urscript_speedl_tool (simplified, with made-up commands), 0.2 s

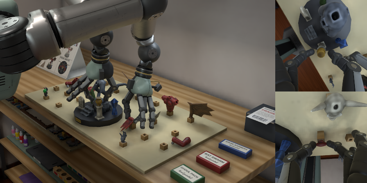R -19 582 1158, -25 94 -22, 66 0 -75, 23, tips 0 -21 144, 23 78 145, 0 20 146, -23 79 144. L -136 521 1192, -9 98 16, 98 5 21, 32, tips 0 26 145, 23 -103 129, 0 -24 146, -23 -102 129. Base. Camera 638, 0 39 92, 100 0 0

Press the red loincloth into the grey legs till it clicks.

right: speedl(in_tool([0.000, 0.000, 0.000, 0.00, 0.00, 0.00]), a=5)
right: rq_move(237)
right: set_thumb([0.000, 0.000, 0.000])
right: set_index([0.000, 0.000, 0.000])
right: set_middle([0.000, 0.000, 0.000])
right: set_ring([0.000, 0.000, 0.000])
left: speedl(in_tool([-0.001, 0.002, -0.039, 0.00, 0.00, 0.00]), a=5)
left: rq_move(190)
left: set_thumb([0.000, 0.000, 0.000])
left: set_index([0.000, 0.000, 0.000])
left: set_middle([0.000, 0.000, 0.000])
left: set_ring([0.000, 0.000, 0.000])
set_base([0.000, 0.000, 0.00])
